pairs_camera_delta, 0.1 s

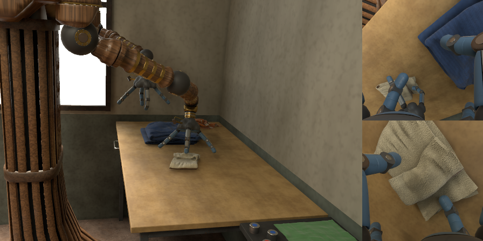R 30 165 1807, -10 98 -18, 4 18 98, 100, tips 0 -59 179, 145 0 159, 0 60 179, -145 0 158. L -216 -89 1980, -7 96 26, -32 -27 91, 86, tips 0 52 179, 146 0 158, 0 -53 179, -146 0 157. Base. Camera 1484, 7 -96 -26

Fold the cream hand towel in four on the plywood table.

R: position x=+0 y=-2 z=+0 rotation rx=+1.0 ry=+0.0 rz=+0.2 grip=+1 thumb thumb_x=+0 thumb_y=+0 thumb_z=+0 index index_x=+2 index_y=+0 index_z=-2 middle middle_x=+0 middle_y=+0 middle_z=+0 ring ring_x=-1 ring_y=+0 ring_z=-1 | L: position x=+0 y=+0 z=+0 grip=-1 thumb thumb_x=+0 thumb_y=+0 thumb_z=+0 index index_x=+0 index_y=+0 index_z=+0 middle middle_x=-1 middle_y=+1 middle_z=+1 ring ring_x=+0 ring_y=+0 ring_z=+0 | base forward=+0 left=+0 turn_left=+0.0
